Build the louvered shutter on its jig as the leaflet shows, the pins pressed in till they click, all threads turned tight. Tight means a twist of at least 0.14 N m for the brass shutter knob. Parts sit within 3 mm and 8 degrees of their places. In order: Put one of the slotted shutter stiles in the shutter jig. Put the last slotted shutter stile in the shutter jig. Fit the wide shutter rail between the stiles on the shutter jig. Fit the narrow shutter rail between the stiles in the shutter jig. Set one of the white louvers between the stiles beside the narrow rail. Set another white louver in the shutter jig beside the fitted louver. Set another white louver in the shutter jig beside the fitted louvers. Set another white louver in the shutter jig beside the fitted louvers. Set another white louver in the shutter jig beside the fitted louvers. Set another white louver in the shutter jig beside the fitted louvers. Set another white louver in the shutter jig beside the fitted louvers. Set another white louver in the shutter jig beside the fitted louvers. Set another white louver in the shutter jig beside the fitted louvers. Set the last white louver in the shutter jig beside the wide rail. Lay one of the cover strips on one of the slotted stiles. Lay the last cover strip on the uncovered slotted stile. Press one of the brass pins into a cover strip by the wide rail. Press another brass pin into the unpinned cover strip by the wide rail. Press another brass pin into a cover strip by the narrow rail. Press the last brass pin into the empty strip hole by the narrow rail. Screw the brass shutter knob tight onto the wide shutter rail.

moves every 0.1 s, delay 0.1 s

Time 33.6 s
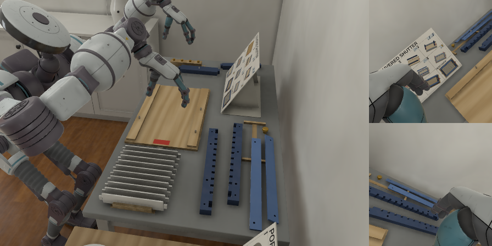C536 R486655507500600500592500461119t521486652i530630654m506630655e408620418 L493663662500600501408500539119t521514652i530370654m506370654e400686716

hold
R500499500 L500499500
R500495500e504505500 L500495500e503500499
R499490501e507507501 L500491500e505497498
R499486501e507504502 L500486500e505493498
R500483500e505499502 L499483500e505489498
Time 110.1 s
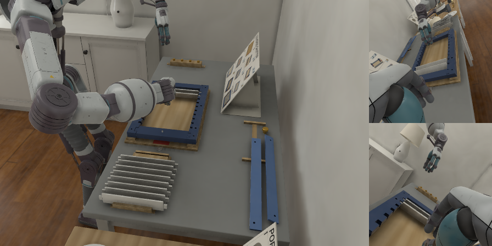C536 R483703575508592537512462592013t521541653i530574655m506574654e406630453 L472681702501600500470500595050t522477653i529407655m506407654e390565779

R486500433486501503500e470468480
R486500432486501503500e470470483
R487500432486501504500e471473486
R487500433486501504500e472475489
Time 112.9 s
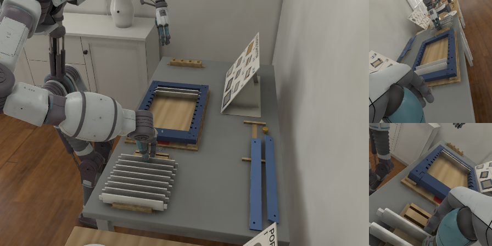C536 R465717496499600494517507598003t521545654i530568655m506569655e375607440 L472681703501600500470500595050t522477653i529407655m506407654e390564779

Rt503524492i499486495m500496497
Rt504531487i499480491m501491496
hold
R500493501t503529488
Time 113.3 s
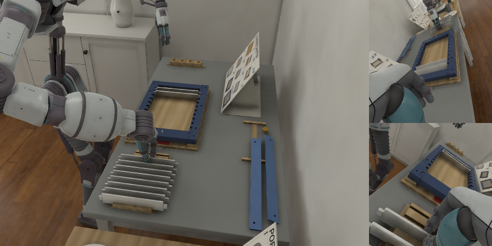C536 R465717496499600494518507598000t522548653i531568655m506568654e375607440 L472681703501600500470500595050t522477653i529407655m506407654e390564779

R500480501t503528488
R502468508m500492496
R505466522501500500500
R508471539504500499500
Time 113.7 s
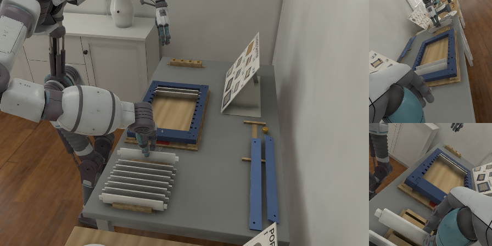C536 R466708499499600494518506598000t522547653i532567655m506569654e373604439 L472681702501600500470500595050t522477653i529407655m506407654e390564779

R512480554507499499500
R513488562510499498500e525510505
R514494565512499498500e528514506
R514496564514499497500e527517508
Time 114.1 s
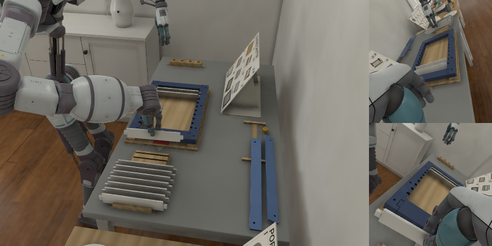C536 R471700521501600504517496599000t522548653i532567655m506569654e379606440 L472681703501600500470500595050t522477653i529407655m506407654e390565779

R513500565515499497500e528523510
R514499565515499496500e528524512
R513502565515499497500e529528514
R514501565515499497500e529531516
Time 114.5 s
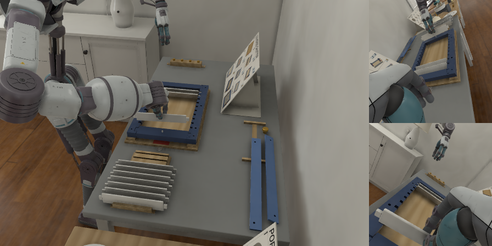C536 R476700545505598521515479597000t522548653i532567655m506569654e391615444 L472681703500600500470500595050t522477653i529407655m506407654e390565779

R514502565515499497500e529535519
R514502565515500497500e528537523
R515503565513500497500e528538526
R514505564511500497500e529538529
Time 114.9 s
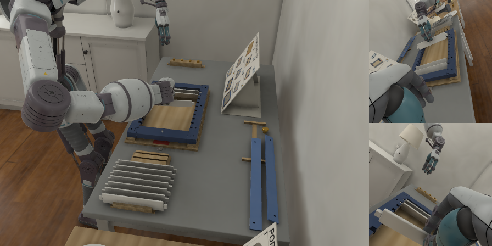C536 R483700576508590542512457589000t522548653i532567655m506569654e404628451 L472681703501600500470500595050t522477653i529407655m506407654e390564779

R513509562508500498500e530534531
R511512551505500499500e527526528
R507516535e518520522
R503517519501501499500e508515513
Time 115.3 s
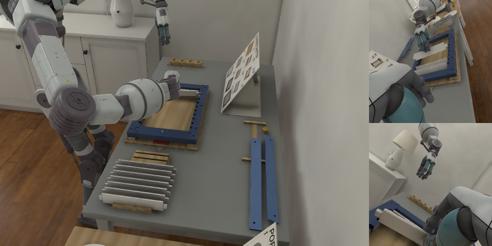C536 R489703600509586551511448585000t522548653i532567655m506569654e416641463 L472681703501600500470500595050t522477653i529407655m506407654e389564779

Re502507506
R500502501
R500501499
hold
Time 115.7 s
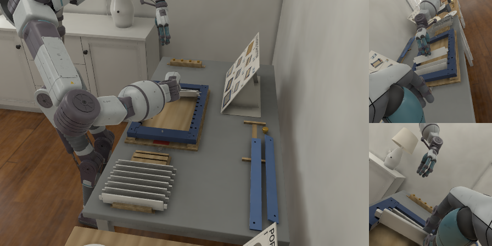C536 R489706603510585551511448585000t522548653i532567655m506569654e419644467 L472681702501600500470500595050t522477653i529407655m506407654e390564779

R501501500500501501500
R500501499501503501500
R500502499502504502500
R500503499502505502500
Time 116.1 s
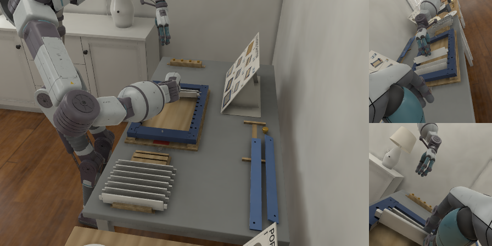C536 R489707603511585552514447584000t522548653i532567655m506569654e418645467 L472681703501600500470500595050t522477653i529407655m506407654e390565779

R501503500501504502500
R500506502
R501508505500501500500t504528488m500490495
R501510507
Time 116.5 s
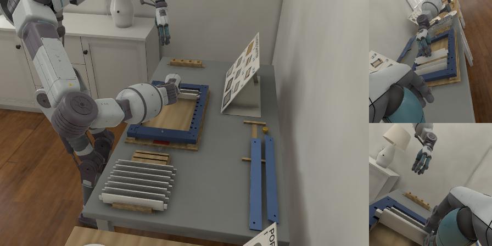C536 R490709603511585552519447582000t522548653i532567655m506569654e417646467 L472681703501600500470500595050t522477653i529407655m506407654e390565779

R501511507
R501513507
R501512506e503508507
R501511506e503506506
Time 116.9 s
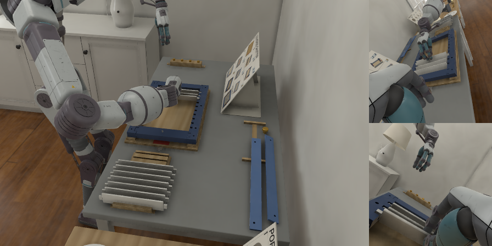C536 R490714606511584552519446582000t522548653i532567655m506569654e417650470 L472681703501600500470500595050t522477653i529407655m506407654e390565779

R501508504e502504504
Re501502502
hold
hold
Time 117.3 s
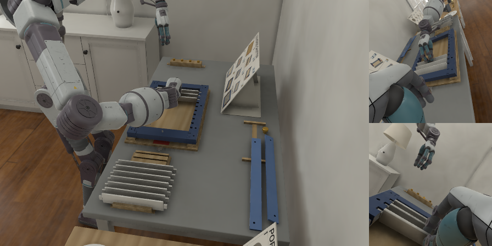C536 R490716607511584552519446582000t522548653i532567655m506569654e418652472 L472681703501600500470500595050t522477653i529407655m506407654e390565779

hold
Rt502516495i498489496m501495498
R500500499t500502500i500499500m500499500
Rt500499500i500501500m500501500
R500499499
Rt500500499i500500499m500501499
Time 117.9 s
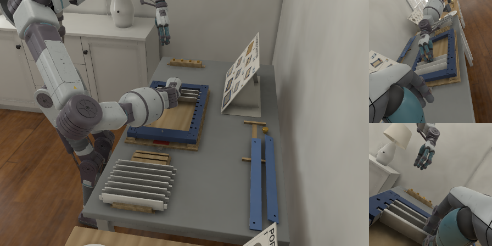C536 R490716607511584552519446582004t521546654i532569655m506570655e418652471 L472681703501600500470500595050t522477653i529407655m506407654e390565779

R500497498t500499499i500501499
R499489493t500496500i501504500m500504500
R498480487t500496500i501504500m500505500
R496476480i500504500m500503500e492480482
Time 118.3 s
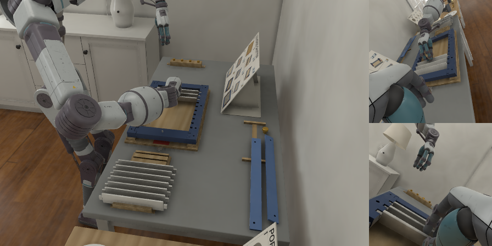C536 R490713605512585552519447582008t521543653i532572655m506573654e418651470 L472681703501600500470500595050t522477653i529407655m506407654e390565779

R494477473t500499500i499502500e487478479
R491482457497499501500i498501500
R488487443494499502500
R486492435491499502500e470465469
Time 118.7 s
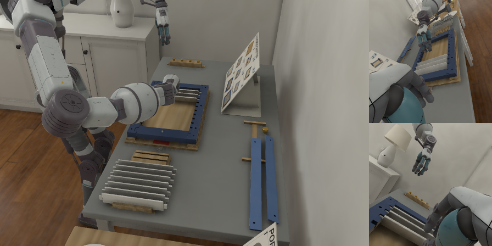C536 R487705591511586550519449584013t521541653i531574655m506575654e412641461 L472681703501600500470500595050t522477653i529407655m506407654e390565779

R486496433489499503500e472461471
R487498433487499503500e474461475
R487499434486499503500m500500501e473464479
R486500435486498503500e473467482
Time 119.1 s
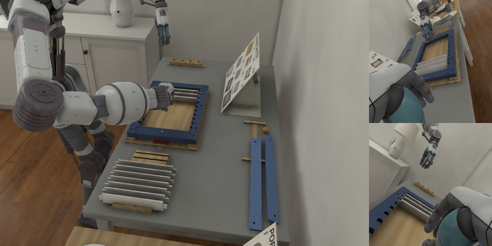C536 R481703563508593536519463591013t521541653i530574655m506575654e399626449 L472681702501600500470500595050t522477653i529407655m506407654e390564779

R487500434486498504500e474470485
R486500433485499504500e474473487
R486501433485499503500e474475489
R486501433485499503500e475478491
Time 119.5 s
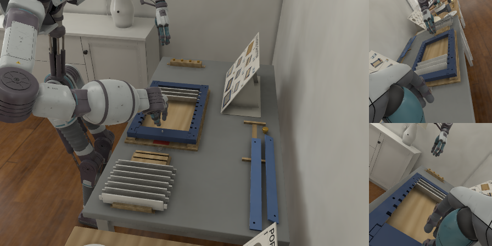C536 R474703536504598517519482597013t521541653i530574655m506575655e388614443 L472681703501600500470500595050t522477653i529407655m506407654e390565779

R487501433486499503500e475480493
R486503433487499503500e475483494
R487505434489499502500e476485495
R487509439492499502500
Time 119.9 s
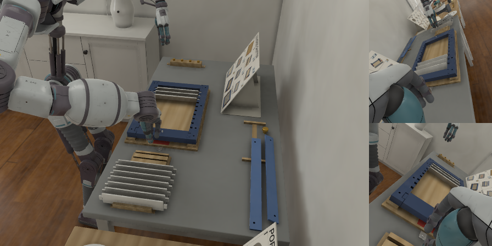C536 R469703511501600501518499598013t521541653i530574655m506575655e376605440 L472681703501600500470500595050t522477653i529407655m506407654e389565779

R489511448
R493517466498500501500
R497523484
R500526497
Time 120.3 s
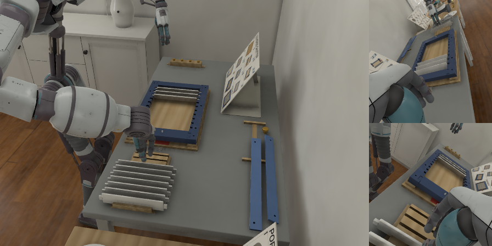C536 R464709490499600495518505598013t521541653i530574655m506575655e369602439 L472681702501600500470500595050t522477653i529407655m506407654e390565779

R501525500
R500516500
R500506500
hold
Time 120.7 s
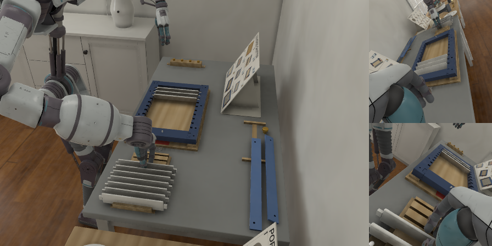C536 R464717489499600494517506598013t521541653i530574655m506575655e372606439 L472681703501600500470500595050t522477653i529407655m506407654e390565779

hold
hold
Rt500501500i499498500m500497500
Rt500505500i499495500m500494500
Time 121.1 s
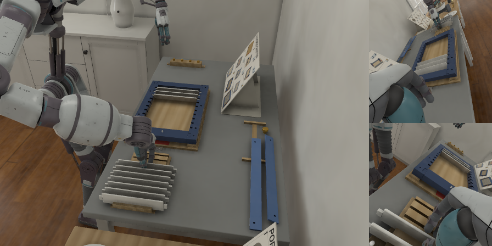C536 R464717489499600494518506598013t521541653i530574655m506575655e372606439 L472681703501600500470500595050t522477653i529407655m506407654e390565779

Ri500495500
Rt500504500i500495500m500494499
Rt500499500i500495500m500494500
Rt500501500i500498500m500499500
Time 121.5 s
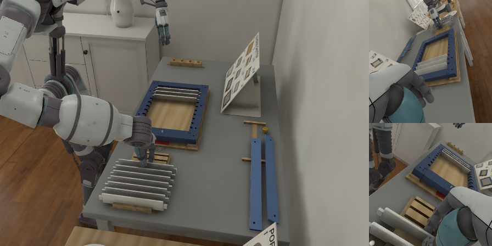C536 R464717489499600494518506598004t521545653i530569655m506569655e372606439 L472681703501600500470500595050t522477653i529407655m506407654e390565779

Rt501512496i500494497m500497498
Rt503524491i500489494m501495496
R500498500t504530488i499483492m501491495
R500486501
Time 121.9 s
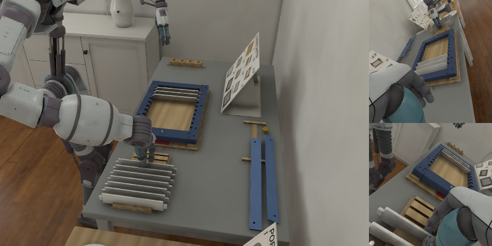C536 R464717489499600494518506598001t522547652i530567654m506568654e372606439 L472681703501600500470500595050t522477653i529407655m506407654e390565779

R501472503t503526489
R504465516501500500500
R507467531502500500500
R510476548505500499500e512500501
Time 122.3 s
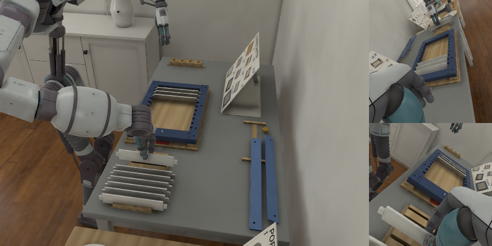C536 R465708492499600494518506598000t521548652i529568654m506568654e370603439 L472681702501600500470500595050t522477653i529407655m506407654e390565779

R513484558509500498500e519505502
R514491564512499498500e524512504
R514495564514499498500e524517505
R514497564515500497500e525519507
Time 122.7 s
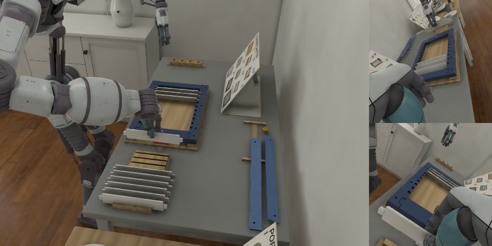C536 R470700518501600507517493598000t521548652i529568654m506568654e377605440 L472681703500600500470500595050t522477653i529407655m506407654e390565779

R513500564515500497500e526522509
R513501565515500497500e527525511
R514501565515500496500e528528513
R514502565515500497500e528532515
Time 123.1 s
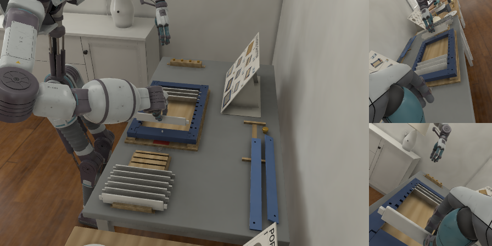C536 R477699545505596527516473595000t521548652i529568654m506568654e388613443 L472681703501600500470500595050t522477653i529407655m506407654e390565779

R514502565515500497500e528535518
R515502565514500497500e528537521
R513505565512500497500e528538524
R513508562509500497500e530535526
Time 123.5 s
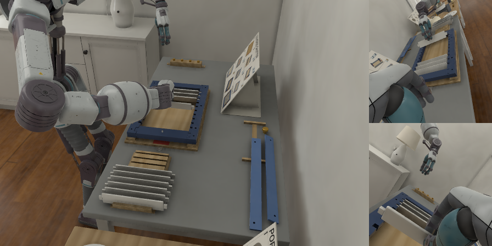C536 R482700569508590543514456589000t521548652i529568654m506568654e400627450 L472681703501600500470500595050t522477653i529407655m506407654e390564779

R512510556507501498500e529529526
R509515541
R505517525
R502513511
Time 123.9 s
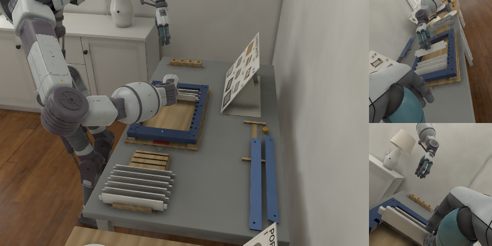C536 R488704592510585551514448584000t521548652i529568654m506568654e412638460 L472681703501600500470500595050t522477653i529407655m506407654e390564779

hold
hold
hold
R500504501501499499500
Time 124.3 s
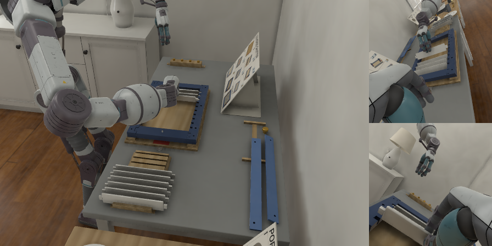C536 R488706594511585551514448584000t521548652i529568654m506568654e414641462 L472681702501600500470500595050t522477653i529407655m506407654e390564779

R500506501502499499500
R500509503502499500500
R501508504
R501510505
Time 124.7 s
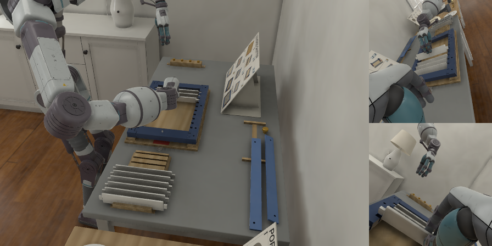C536 R488709595510584553512446583000t521548652i529568654m506568654e412644463 L472681703501600500470500595050t522477653i529407655m506407654e390565779

R501511506
R501512508
R501513508
R501512506
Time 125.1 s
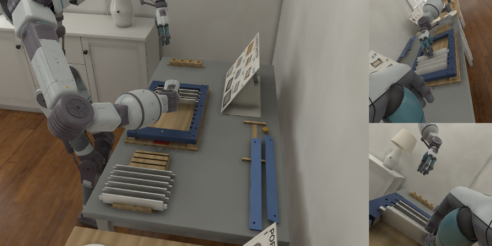C536 R489714598510584553512446583000t521548652i529568654m506568654e413648466 L472681703501600500470500595050t522477653i529407655m506407654e390565779

R501509505e504503504
hold
Rt502525490m501490495
hold
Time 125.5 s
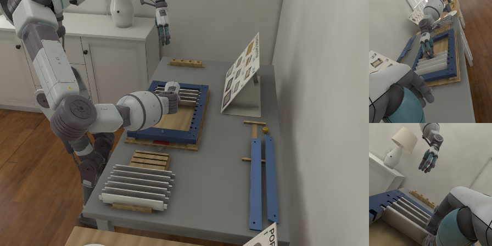C536 R489717599510584553512446583000t521548652i529568654m506568654e415650468 L472681703501600500470500595050t522477653i529407655m506407654e390565779

hold
Rt501513496i500491497m500495498
Rt501500500i500500501m499500500
R500499499t500499500i500501500m500501500
hold
R500499499t500500499i500500499m500501499
